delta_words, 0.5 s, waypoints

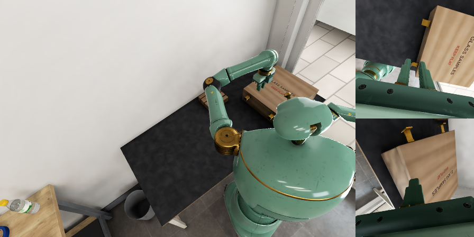R 507 1053 657, -41 71 58, -34 -71 62, 0. L 304 910 740, 0 100 -1, 82 1 57, 19. Base. Camera 1203, -16 83 54, 98 19 0

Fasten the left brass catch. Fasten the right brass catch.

R left 19 up 54 near 11 tipnear 6 ccw 1 tipright 4 L left 15 down 30 away 13 ccw 20 close 4 B500500500
